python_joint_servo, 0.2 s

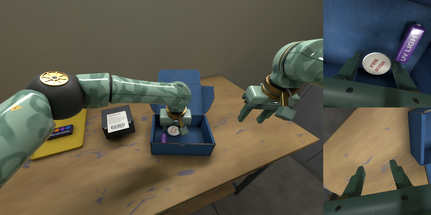R joints 107 61 -82 113 125 -115 96, 517 -294 146, 18 -1 -98, 10 100 0, 50. L joints 109 -3 -111 69 119 -81 94, 571 -51 16, 13 -1 -99, 2 100 -1, 63. Torso joints 211. Base. Head 0 40. Camera 209 0 453, 76 0 -64, 0 -100 0
right.servo_j([1.875, 1.059, -1.432, 1.974, 2.178, -2.000, 1.667])
right.gripper.move(0.050)
left.servo_j([1.910, -0.050, -1.942, 1.209, 2.074, -1.422, 1.638])
left.gripper.move(0.063)
torso.move(0.211)
base.move(0.000, 0.000, 0.000)
head.move(0.001, 0.700)

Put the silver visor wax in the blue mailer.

right.servo_j([1.871, 1.059, -1.432, 1.974, 2.174, -1.998, 1.666])
left.servo_j([1.941, -0.044, -1.947, 1.227, 2.102, -1.423, 1.639])
left.gripper.move(0.068)
torso.move(0.212)
head.move(-0.002, 0.700)
